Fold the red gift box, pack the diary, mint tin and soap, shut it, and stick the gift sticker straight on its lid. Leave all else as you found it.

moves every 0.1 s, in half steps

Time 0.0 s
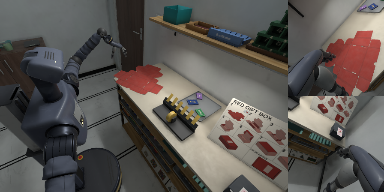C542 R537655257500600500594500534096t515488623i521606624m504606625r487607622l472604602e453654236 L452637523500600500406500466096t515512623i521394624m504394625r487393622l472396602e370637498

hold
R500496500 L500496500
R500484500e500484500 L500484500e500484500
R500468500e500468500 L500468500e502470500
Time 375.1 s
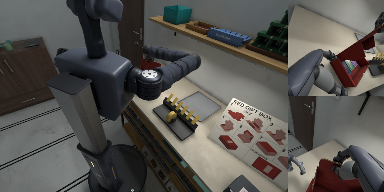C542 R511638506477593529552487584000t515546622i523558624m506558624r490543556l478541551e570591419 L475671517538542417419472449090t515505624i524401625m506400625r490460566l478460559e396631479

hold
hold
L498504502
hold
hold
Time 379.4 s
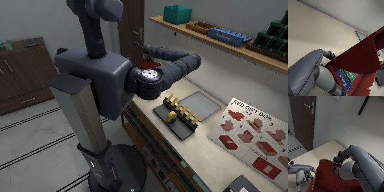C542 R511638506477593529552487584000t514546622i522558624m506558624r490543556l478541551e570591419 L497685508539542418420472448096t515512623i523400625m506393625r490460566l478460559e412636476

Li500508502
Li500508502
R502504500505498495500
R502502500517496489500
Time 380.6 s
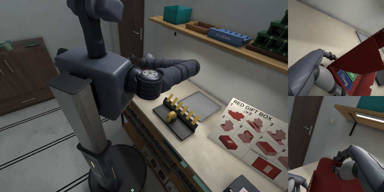C542 R510638505495580560542447574000t515546622i524559625m506558624r490543556l478541551e571600417 L496685508539542418420472448096t515512623i523404627m506393625r490460566l478460559e411636476

R495506493526500486500t501521489i497485493m499488493 Li500500499
R495508491528500484500t502524487i497483492m499487492 Li501499499
R495510491528500484500i497482492e490524503
R495514491528500484500e488526504
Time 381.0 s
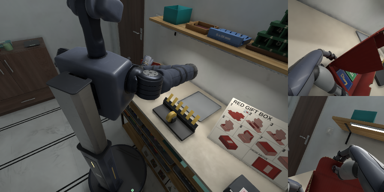C542 R510639504504565576534428560000t516547622i524560625m504558624r490543556l478541551e569606418 L496685508539542418420472448096t515512623i523401626m506393625r490460566l478460559e411636476

R495512493519500489500t501523488m501487493e490520503
R497508496507500495500 Li500502501
R500506502 Li500503501
Rt501522489i497480492m499486492 Li500504501
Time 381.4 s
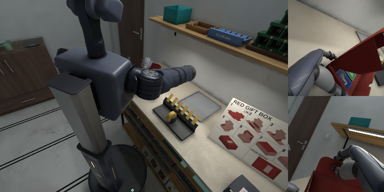C542 R509640503507558581531421554000t516547622i523560625m507559624r490543556l478541551e568608418 L496685508539542418420472448096t515512623i523400626m506393625r490460566l478460559e411636476

L500500500i500505501
Li500506501
Li500506502
Li500507502
Li500505501
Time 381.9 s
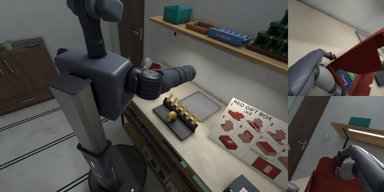C542 R509640503507558581531421554000t516547622i524560625m506559624r490543556l478541551e568608418 L497685508539542418420472448096t515512623i523402627m506393625r490460566l478460559e411636476

hold
Li501503500
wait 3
Li500504501
Li500505501
hold
Li500506501
hold
Li500506502
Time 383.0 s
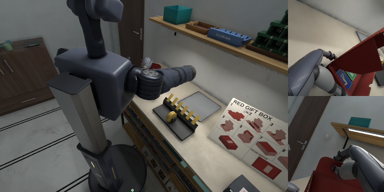C542 R509640503507558581531421554000t516547622i524560625m506559624r490543556l478541551e568608418 L497685508539542418420472448096t515512623i523402626m506393625r490460566l478460559e411636476

Li500507502
hold
Rt500521489m499485492
R500508502504500497500 Li500506501
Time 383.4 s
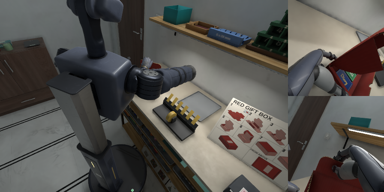C542 R509640503507558581531421554000t516547622i524560625m505558624r490543556l478541551e568608418 L497685508539542418420472447096t515512623i523402626m506393625r490460566l478460559e411636476

R497514496513500492500 Li500505501
R495522493522500487500
R493528491528500484500 Li500504501
R493532491528500482500e477532507
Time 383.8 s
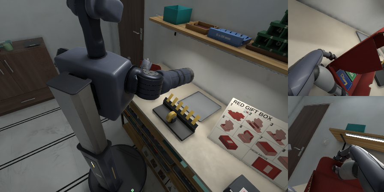C542 R508641501511544589524412541000t515548622i524560625m504559624r490543556l478541551e566613418 L496685508539542418420472447096t515512623i523401626m506393625r490460566l478460559e411636476

R495534493528500482500e473530510
R495536497528500482500e473534508 Li500504501
R498540498526500484500
R498538500522500485500 Li500503500
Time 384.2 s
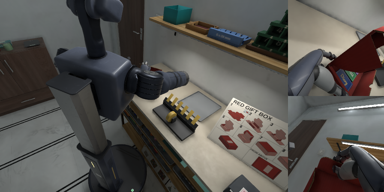C542 R507646500515522596513403521000t515547622i524559625m504559624r490543556l478541551e561620420 L496685508539542418420472447096t515512623i523401626m506393625r490460566l478460559e411636476

R498526500513502490500e483530496 Li501503500
Li501502500
Li500504501
R503506504498500500500 Li500505502
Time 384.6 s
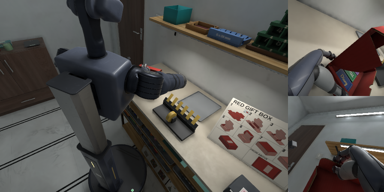C542 R507648499516515598509401514000t514546622i524558625m504558624r490543556l478541551e559623419 L496685508539542418420472448096t515512623i523401626m506393625r490460566l478460559e411636476

hold
Li500503500
Li500502500
Li500500499
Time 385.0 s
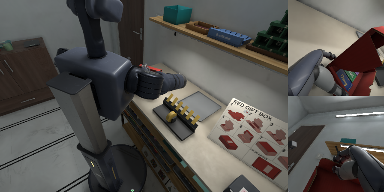C542 R507648499516515598509401514000t514546622i524558625m504558624r490543556l478541551e559623419 L496685508539542418420472448096t515512623i523402626m506393625r490460566l478460559e411636476

hold
Li500502501
Li500504502
hold
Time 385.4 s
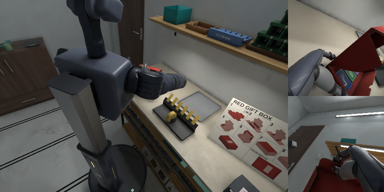C542 R507648499516515598509401514000t514546622i524558625m504558624r490543556l478541551e559623419 L496685508539542418420472448096t515512623i523401626m506393625r490460566l478460559e411636476

Li501502500
Li501501500
Li501499499
Li501496499
Li501495498
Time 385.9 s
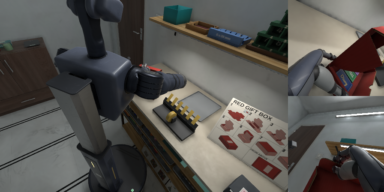C542 R507648499516515598509401514000t514546622i524558625m504558624r490543556l478541551e559623419 L496685508539542418420472448096t515512623i524402627m506393625r490460566l478460559e411636476

Li500494498
Li500494498
Li500493497
Ri496482491
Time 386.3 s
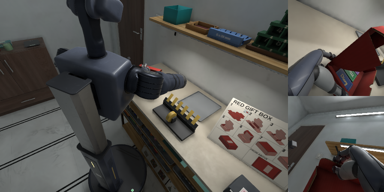C542 R507648499516515598509401514000t514546622i524558625m504558624r490543556l478541551e559623419 L496685508539542418420472448096t515512623i524397625m506393625r490460566l478460559e411636476

Li500497499
hold
hold
hold
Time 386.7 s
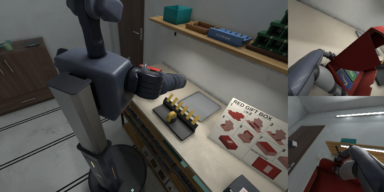C542 R507648499515515598509401514000t513546622i521558624m504558624r490543556l478541551e559623419 L496685508539542418420472448096t515512623i524394624m506393625r490460566l478460559e411636476

R505516503507500495500e491520493
R505526503517500489500e482538488
R504524501513502492500e486532490
hold
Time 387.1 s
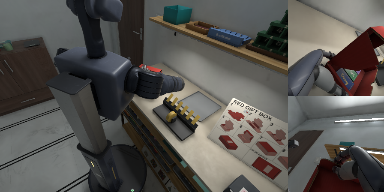C542 R507650500516506599504400505000t513546622i521558624m504558624r490543556l478541551e556628418 L496685508539542418420472448096t515512623i524394624m506393625r490460566l478460559e412636476

hold
L502500500
R505504503494502501500
R505496503483500509500 L500500500
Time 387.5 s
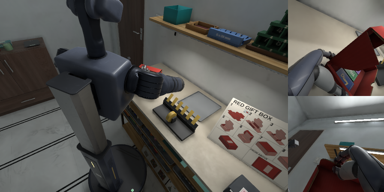C542 R507650500516507598504400507000t513546622i521558624m504558624r490543556l478541551e556629418 L496685508539542418420472448096t515512623i524394624m506393625r490460566l478460559e411636476

R505484503472500514500
R505478505464502517500
R507478507462502520500e531466493
R507478509464500519500e528464496
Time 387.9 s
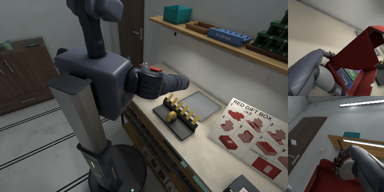C542 R507646500514533593517406530000t513546622i521557624m504558624r490543556l478541551e562623416 L496685508539542418420472448096t515512623i524394624m506393625r490460566l478460559e411636476

R507478509466500519500t501523488m501486492e525466494
R508480511464500519500e523468495
R508480513464500519500t500517492i500486494m502489494r500500499l500501500e522466497
R508480515466500519500t501514494i500488495m502491495e520464499
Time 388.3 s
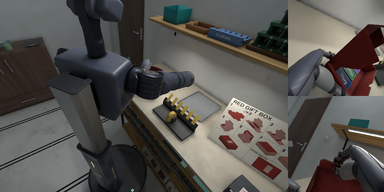C542 R509643502508554584528418550000t513545622i521557624m504557623r490543556l478542551e567616415 L496685508539542418420472448096t515512623i524394624m506393625r490460566l478460559e411636476

R508482513470500517500e516466500
R503488508481500511500t501519491i499487495m500490495
Rt500518492i499488496m500491496
R500500500498500500500t500516493i499489496m499492496 L500500500
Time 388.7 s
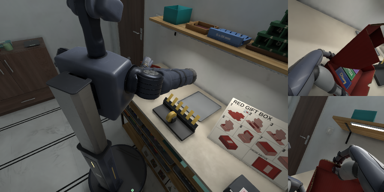C542 R509641503503566575535429561000t514544623i523557624m507557623r490543555l478542550e569612415 L496685508539542418420472448096t515512623i524394624m506393625r490460566l478460559e411636476

Rt501520491i498488495m499491496
Rt501523488i497486493m499489494
Rt501515493i498491496m500493496 Li500501500
Rt500505498i500497499m499498499
Rt500499500i501501500m499501500
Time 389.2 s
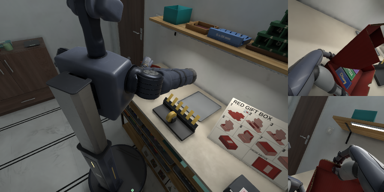C542 R509641504503566575535429561000t514544623i523557624m507558623r490543555l478542550e569611415 L496685508539542418420472448096t515512623i524396625m506393625r490460566l478460559e412636476

Rt500498500i501502500m500502500
Rt500497500i500503500m500503500
Rt500496500i500504500m500504500 Li500497499
Rt500482501i500513501m500513501r500498504l501498503
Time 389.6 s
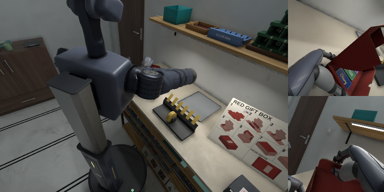C542 R509641504503566575535429561005t514541623i524560624m506561624r490543555l478542550e569611415 L496685508539542418420472448096t515512623i523397625m506393625r490460566l478460559e412636476

Rt501475501i500520501m500521501r500499503l501497504 Li501495498
Rt501473501i500522501m500522501r500498507l500498504 L500500500i500497499
Ri500513500m500513501r500499503 Li500498499
Rm500504500r500497505l500501504
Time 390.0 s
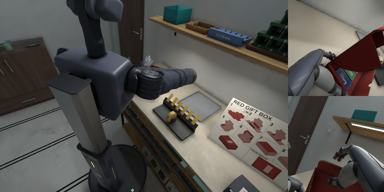C542 R509641503504566575535429561057t515512624i524584626m506584625r490541561l478540555e569611415 L496685508539542418420472448096t515512623i524394624m506393625r490460566l478460559e412636476

Rr500498505
Rr500499505
Rr500501504
Rr500501504l500499501
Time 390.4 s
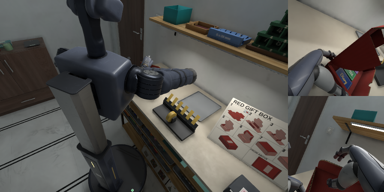C542 R509641503504566575535429561060t515509624i524584625m506584625r490539566l478541558e569611415 L496685508539542418420472448096t515512623i524394624m506393625r490460566l478460559e412636476

Rr500501503
R502498502498500502500l501499501
R511482504488498504500r500501500
R519464505474496504500
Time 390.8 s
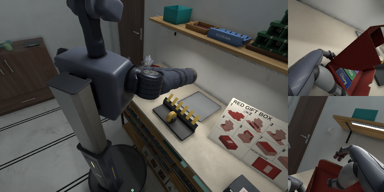C542 R510641504503568574535431563060t515509624i524584625m506584625r490540569l478539559e570610415 L496685508539542418420472448096t515512623i524394624m506393625r490460566l478460559e412636476

R512448502462494506500r500500499e520426501
R500442500453494509500r500500498e510416511
R498446514447494510500e497414519
R503460536445494510500r500500498e484422527
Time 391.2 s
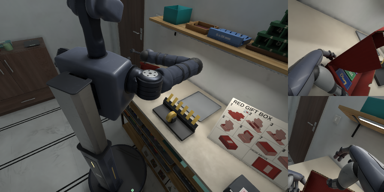C542 R512630504496588547535458583060t515509624i524584625m506584625r490541567l479539559e573594416 L496685508538542418420472448096t515512623i524394624m506393625r490460566l478460559e412636476

R512476551445494508500
R517494558445494508500
R517510558448494506500
R516522554456494504500
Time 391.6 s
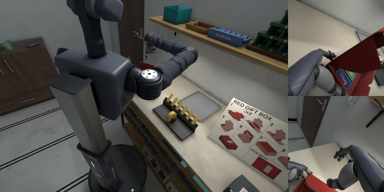C542 R515629515489599508533496594060t515509624i524584625m506584625r490541566l479539559e564584425 L496685508539542418420472448096t515512623i524394624m506393625r490460566l478460559e412636476

R509516533474496502500
hold
R504500497
hold
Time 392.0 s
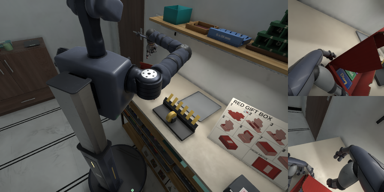C542 R515631519488599496531507595060t515509624i524584625m506584625r490541566l479539559e559584429 L496685509539542418420472448096t515512623i524394624m506393625r490460566l478460559e412636476

hold
hold
R498502500
R498502500
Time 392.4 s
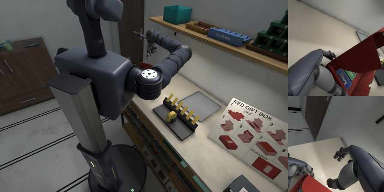C542 R516631519488599497531507595060t515509624i524584625m506584625r490541566l479539559e559584429 L496685508539542418420472448096t515512623i524394624m506393625r490460566l478460559e412636476

hold
hold
hold
hold
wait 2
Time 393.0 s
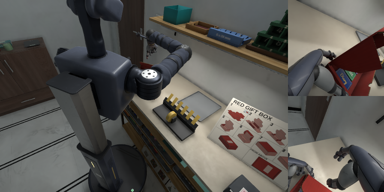C542 R516631519488599497531507595060t515509624i524584625m506584625r490541566l479539559e559584429 L496685508539542418420472448096t515512623i524394624m506393625r490460566l478460559e412636476

hold
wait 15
R486516486 L500500498
R474530474500498498500 L499500496
R471534470 L497500496
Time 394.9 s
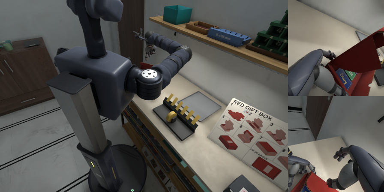C542 R514633517488599497531507595060t515509624i524584625m506584625r490541566l479539559e559586429 L496685508538542418420472448096t515512623i524394624m506393625r490460566l478460559e411636476

R474530472500498498500 L497500496
R479526471e504504497
R483522468
R482518462
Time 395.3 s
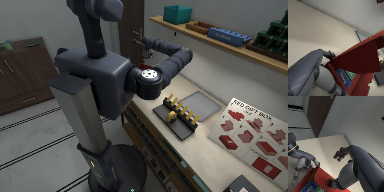C542 R509639511490599497530506595060t515509624i524584625m506584625r490541566l479539559e561587428 L496685508538542418419472448096t515512623i524394624m506393625r490460566l478460559e411637476

R479522455
R477526453
R477530455t501499500
R479532457
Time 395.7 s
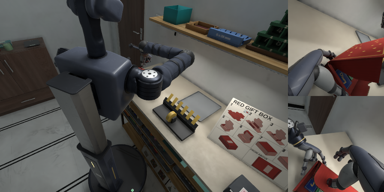C542 R504645500490599497530506595059t515510624i524584625m506584625r490541566l479539559e563590426 L496685508538542418420472448096t515512623i524394624m506393625r490460566l478460559e410637476

R480536459e505512495
R482538462
R485538470
R488540471
